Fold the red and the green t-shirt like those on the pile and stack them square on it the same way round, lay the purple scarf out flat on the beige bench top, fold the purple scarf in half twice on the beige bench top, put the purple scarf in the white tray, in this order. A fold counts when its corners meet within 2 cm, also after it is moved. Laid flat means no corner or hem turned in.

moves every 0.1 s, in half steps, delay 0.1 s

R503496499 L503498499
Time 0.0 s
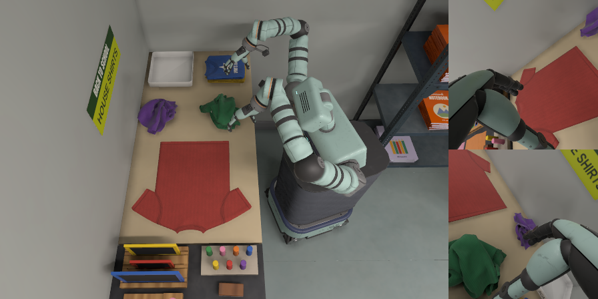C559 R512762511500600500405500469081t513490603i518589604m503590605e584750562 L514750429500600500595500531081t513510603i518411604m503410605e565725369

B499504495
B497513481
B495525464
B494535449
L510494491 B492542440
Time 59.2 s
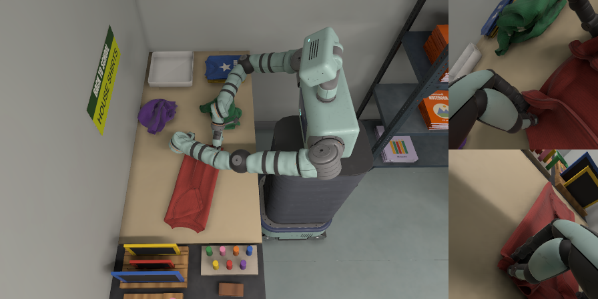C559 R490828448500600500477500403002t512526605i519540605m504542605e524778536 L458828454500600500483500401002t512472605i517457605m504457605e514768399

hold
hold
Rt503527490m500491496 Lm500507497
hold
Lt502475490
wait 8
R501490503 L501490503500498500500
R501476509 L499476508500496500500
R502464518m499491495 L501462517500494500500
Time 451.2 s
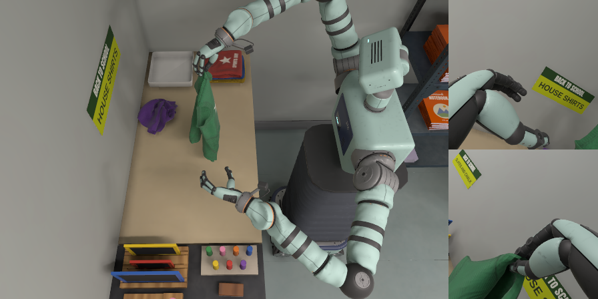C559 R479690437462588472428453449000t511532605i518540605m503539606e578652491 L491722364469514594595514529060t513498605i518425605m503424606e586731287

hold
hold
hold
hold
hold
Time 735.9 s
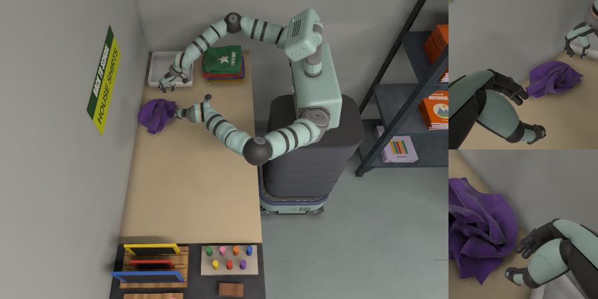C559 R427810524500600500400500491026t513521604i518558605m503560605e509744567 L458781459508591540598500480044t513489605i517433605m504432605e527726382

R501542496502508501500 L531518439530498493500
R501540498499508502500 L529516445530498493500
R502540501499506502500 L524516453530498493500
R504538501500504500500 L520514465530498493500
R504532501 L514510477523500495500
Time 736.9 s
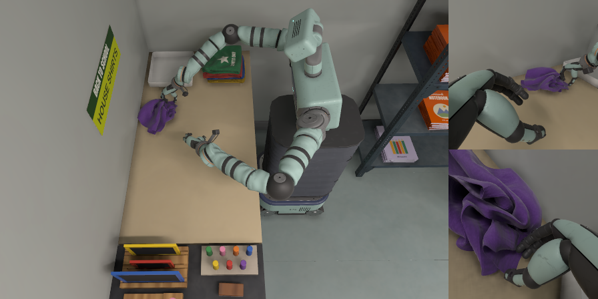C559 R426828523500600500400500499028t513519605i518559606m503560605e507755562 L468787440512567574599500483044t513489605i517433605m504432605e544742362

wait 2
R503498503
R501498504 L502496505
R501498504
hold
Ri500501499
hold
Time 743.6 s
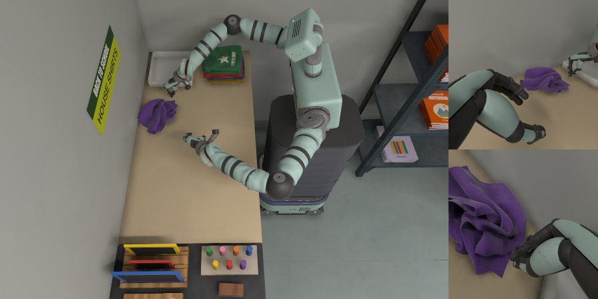C559 R430816522500600500400500499000t511539603i520542605m502542606e509746567 L468787440512567574599500483044t513489605i517433605m504432605e544742362

Rt500475500i500522500m500518500
Rt501482500i499518500m501512499
Rt501491500m502508499
Ri499505498m501505499
hold
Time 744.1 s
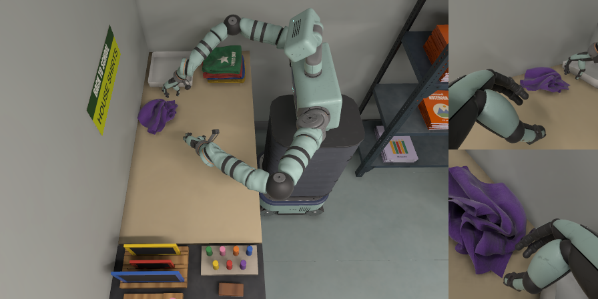C559 R430816522500600500400500499038t511513604i519564607m502563606e509746567 L468787440512567574599500483044t513489605i517433605m504432605e544742362

Rt501501500i499500498m501500499
Ri499500499
hold
hold
R502496501499496502500
R497498501499490504500
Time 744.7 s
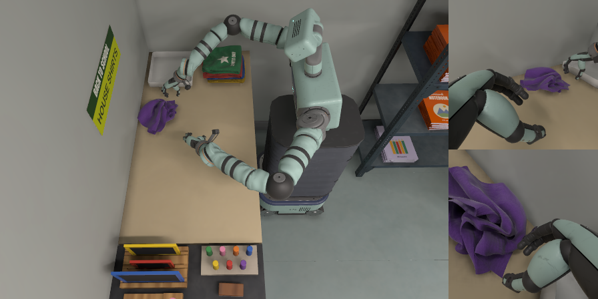C559 R430816522500600500400500499040t512513604i518565605m504565605e509746567 L468787440512567574599500483044t513489605i517433605m504432605e544742362

R495500502497484508500
R493502502496480511500
R493504502496478511500
R493506502498476512500
R495508502498476512500
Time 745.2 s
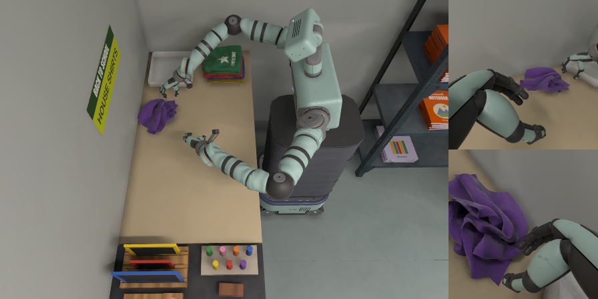C559 R428817522493600498402493483039t512513604i518565605m504565605e510749571 L468787440512567574599500483044t513489605i517433605m504432605e544742362

R495508502496476511500e502516507
R495510502496476511500e502516505
R497510501496478511500e502520505
R500512500497484509500e503520503
R500514500498492506500
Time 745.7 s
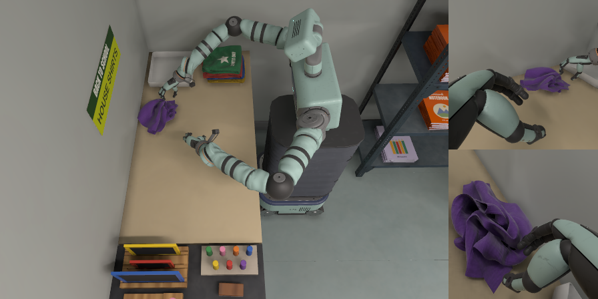C559 R425820522483598492409482462039t512513604i518565605m504565605e511754574 L468787440512567574599500483044t513489605i517433605m504432605e544742362

R500518500499496502500
R500520500
R500516500
R503512499
R504508499
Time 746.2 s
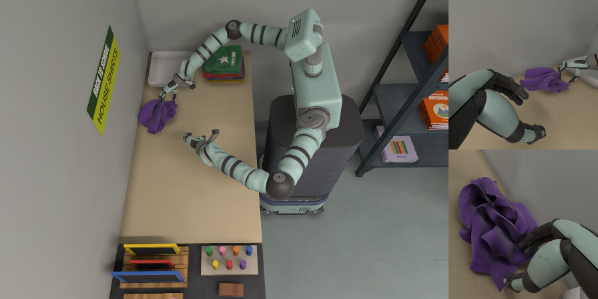C559 R424826522481598491412479458039t512513604i518565605m504565605e510758572 L468787440512567574599500483044t513489605i517433605m504432605e544742362

hold
hold
hold
R504496501
hold
hold
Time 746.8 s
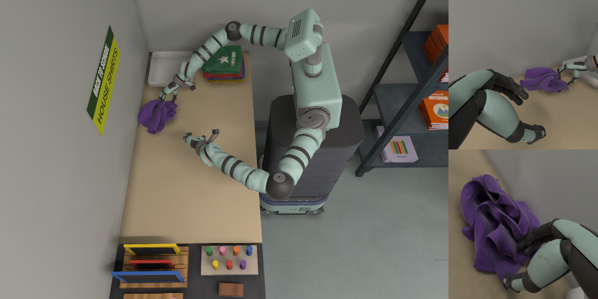C559 R424827522481598491412479458039t512513604i518565605m504565605e510759572 L468787440512567574599500483044t513489605i517433605m504432605e544742362

R504498499
R504500499
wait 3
R504498499
hold
R504498501
R504498501
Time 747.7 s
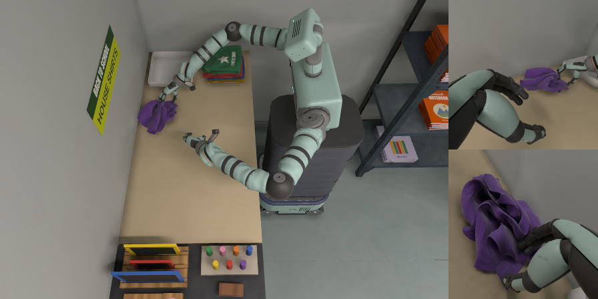C559 R424828522481598491412479458039t512513604i518565605m504565605e510759572 L468787440512567574599500483044t513489605i517433605m504432605e544742362

hold
hold
hold
R509498503
R515500505
R520500509t500499501
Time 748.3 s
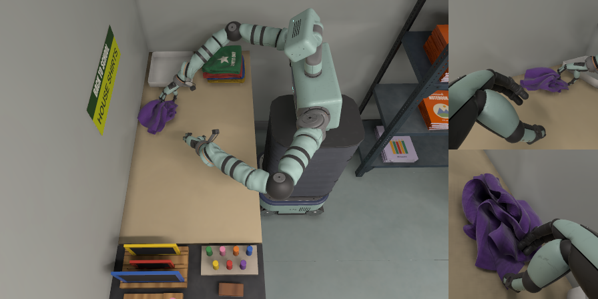C559 R425828523481598491412479458039t512514604i518565605m504565605e510759572 L468787440512567574599500483044t513489605i517433605m504432605e544742362

R522500510
R524502510
R524504510
R523504512t500496500
R523504512t500495500
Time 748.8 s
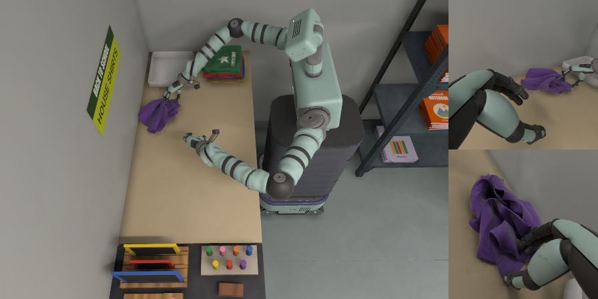C559 R430828525481598491412479458036t513516605i518565605m504565605e513759578 L468787440512567574599500483044t513489605i517433605m504432605e544743362

R523506512t500494500
R522506510t500493500
R521504512t500492501
R523504512t500491501
R523506512t500491501
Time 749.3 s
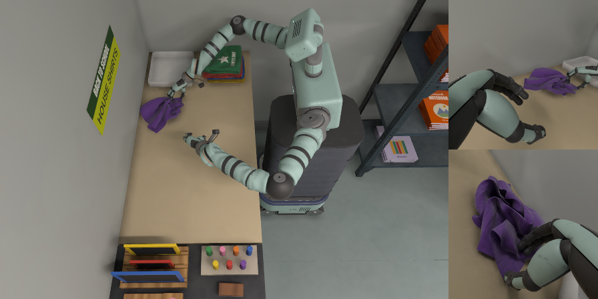C559 R435828528481598491412479458037t513516604i518565605m504565605e516760584 L468787440512567574599500483044t513489605i517433605m504432605e544743362

R523506512t500491501
R523506512t500490501
R521508512
R521508513t500490500
R521508513
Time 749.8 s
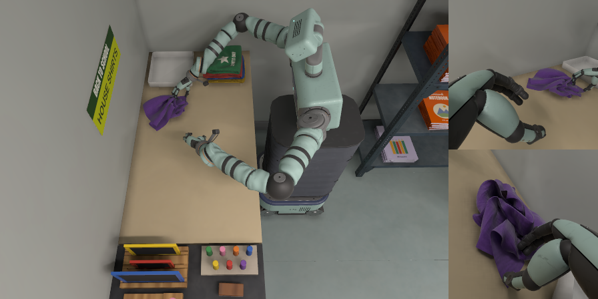C559 R440828530481598491412479458038t513515605i518565605m504565605e520760589 L468787440512567574599500483044t513489605i517433605m504432605e544743362

R518506510t500489500
R514506509
hold
hold
hold
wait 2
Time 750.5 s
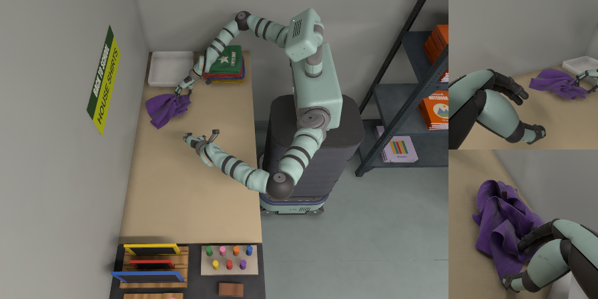C559 R443828532482598491412479458040t513513604i518565605m504565605e522760592 L468787440512567574599500483044t513489605i517433605m504432605e544743362

R503508503501502498500
R501508503504504495500t500491501
R499508502504504493500
R499508502503504491500
R501510503504504489500
R501510503505504491500t500496499
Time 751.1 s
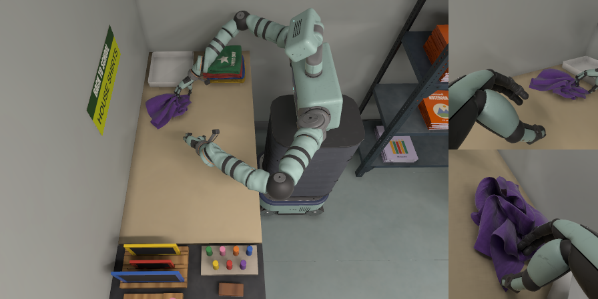C559 R443828532487599494409486460042t513511605i518565605m504565605e520758590 L468787440512567574599500483044t513489605i517433605m504432605e544743362

R501508503504504493500t500505499i500496500m500499500
R501508503502504494500t501513498i500492499m500496500
Rt501518497i500489498m500494499
Rt501514498i500492499
Rt500506500m500496500
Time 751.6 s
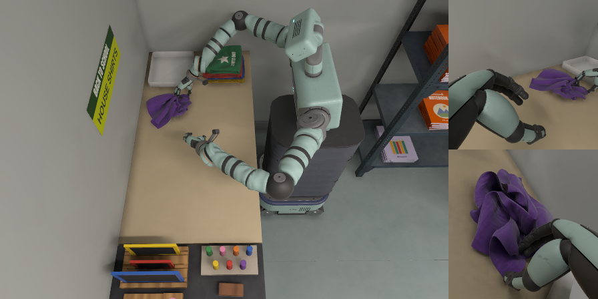C559 R443829532494600498407493463029t513519604i518559604m504562605e518756587 L468787440512567574599500483044t513489605i517433605m504432605e544743362

Rt500499501i500499501
Rt500497501m500498501
Rt500496501
Rm500498500
R502504501
Rt499497501
R504504501t499496501
Ri500501501
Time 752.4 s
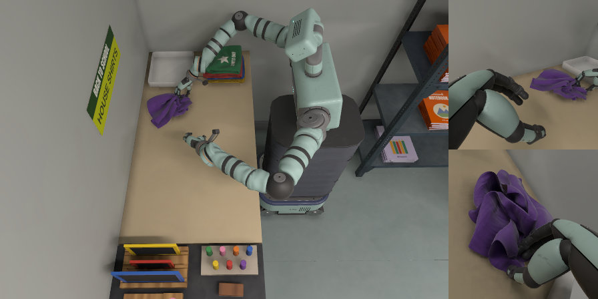C559 R443829532493600497407493463019t513524603i518555605m504557605e518756587 L468787440512567574599500483044t513489605i517433605m504432605e544743362

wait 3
Rt500497501m500499501
hold
hold
Ri500499500m500499500
hold
Rt500503500i500496499m500497499
R502504501t501510498i500492498m500495499
R500504500t501517495i499488496m500492498
R498504499t501516494i499489496m500493498
R500502500t501512496i499491497m500494499
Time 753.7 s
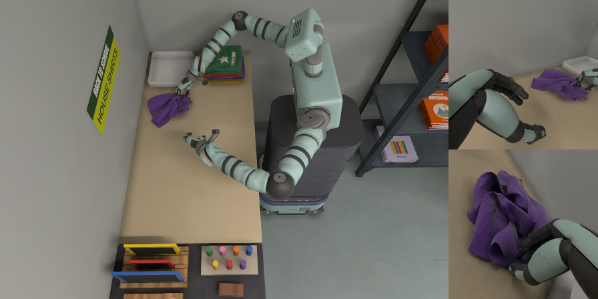C559 R443829532493600497407493463006t514531602i518548604m504552604e518756587 L468787440512567574599500483044t513489605i517433605m504432605e544743362

R500502500
hold
R498502499t501511496i500491497m500497499
Rt502512496
R498504499m500497499
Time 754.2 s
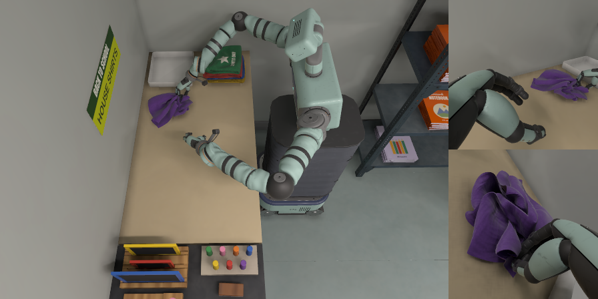C559 R442829532493600497407493463000t513534602i517547604m504547603e518756586 L468787440512567574599500483044t513489605i517433605m504432605e544743362

R498504499t502512495i500490496m500497499
Ri499489496m500496499
R500504500t502512495i499489496
hold
Rt502513495i500489496m500496499
hold
R502506501
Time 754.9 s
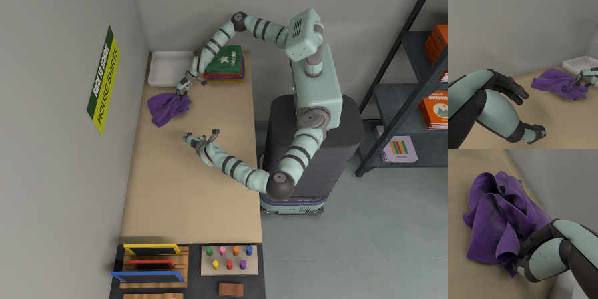C559 R441829532493600497407492463000t513534602i518546604m504545604e517757586 L468787440512567574599500483044t513489605i517433605m504432605e544743362

Rt502514494i499489495m500496498
hold
R503504499
hold
R502504501
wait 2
R502494501
R503488499
R503482497501498498500
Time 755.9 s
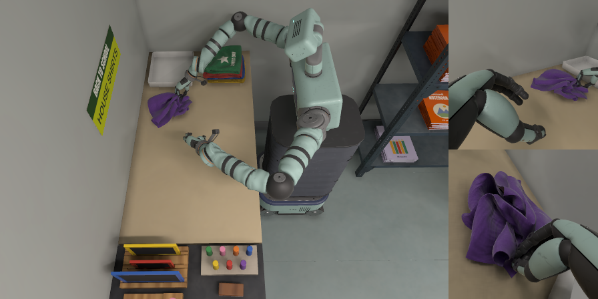C559 R441828532493600497407493463000t513535602i518545604m503545604e517756586 L468787440512567574599500483044t513489605i517433605m504432605e544743362

R503474497
R503468497500502500500
R503468497501508498500
R502470494501510496500
R501472492501508498500
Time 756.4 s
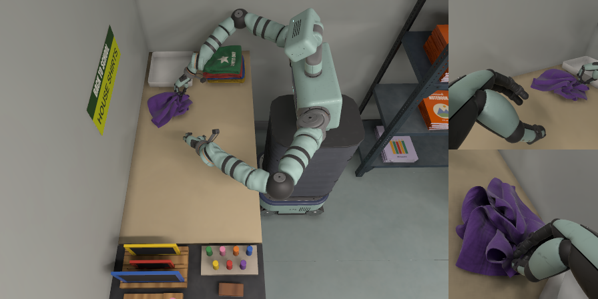C559 R441822531495600498406495466000t513535602i518545604m503545604e517752586 L468787440512567574599500483044t513489605i517433605m504432605e544742362

R503472491501508498500
R503472492501510498500
R503478492501508498500
R502484494501504498500
R501490498
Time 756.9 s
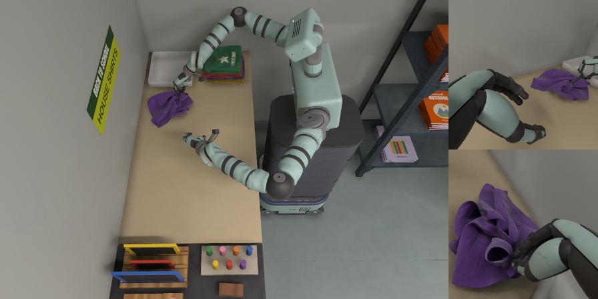C559 R441816528497600499404497473000t513535602i518545604m503545604e516748584 L468787440512567574599500483044t513489605i517433605m504432605e544742362

hold
hold
hold
R504478495499502502500 L507500498502500501500
R505458491499504504500 L511502493504500501500
R505444485498504506500 L517504489506498502500
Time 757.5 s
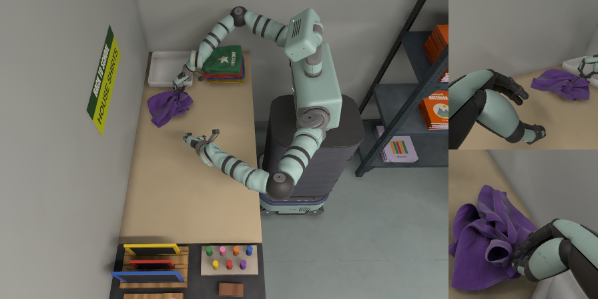C559 R441813528497600499404497474000t513535602i518545604m503545604e516747584 L468788440512566574599500483044t513489605i517433605m504432605e544743362

R506434481497504508500 L519508487508498501500
R507430479499504508500e504464495 L519508487508498501500
R507430479499504508500 L519510487508498501500
R509430480497504508500 L518510489508498501500
R509430480497504508500 L518510491508498501500
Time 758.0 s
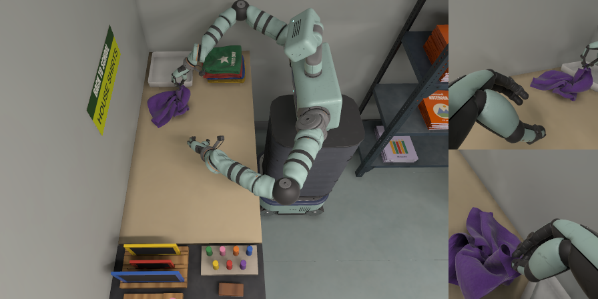C559 R442796523490599498403489477000t513535602i518545604m503545604e518738584 L472790437510561578599502485044t513489605i517433605m504432605e550746358

R510432478497504508500 L518510491508498503500
R512432477498504512500 L518510491508498503500
R515432475497504514500 L517512493508498501500e518532489
R517434474497504514500e505470491 L517512493508500501500e513536494
R520434473498504512500 L517514493508500501500e515534494
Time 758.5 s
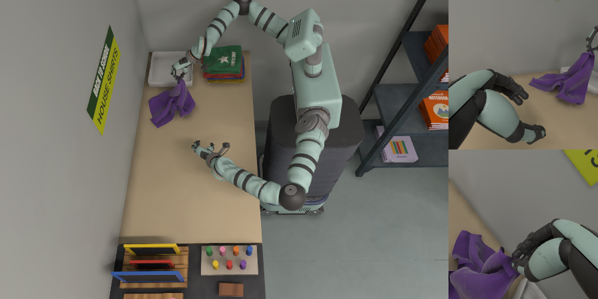C559 R444778516480598496404479482000t513535602i518545604m503545604e519731583 L476794434508555583599504488044t513489605i517433605m504432605e555752355

R522434474497504514500 L519512494508498503500e516534495
R522436474497504514500 L518514496506498502500e517530493
R522434474497502514500 L516514495506498500500e516532495
R519434475497502514500 L515512494508498501500
R521434475497504514500 L516512495508500503500
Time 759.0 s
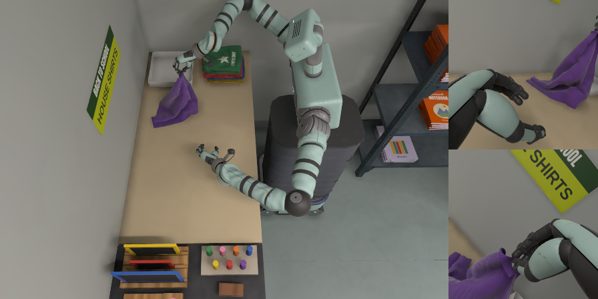C559 R449760508467594495407467485000t513535602i518545604m503545604e521722580 L481798432506549587599506489044t513489605i517433605m504432605e561760353

R521434475497504514500 L516514495506500502500
R518432477499504516500 L515514494506498500500
R518434479499504516500 L515512494508498501500e519540500
R520434479497504514500 L515512494508500501500e518542502
R520432479497504514500 L514512496506500500500e518540504
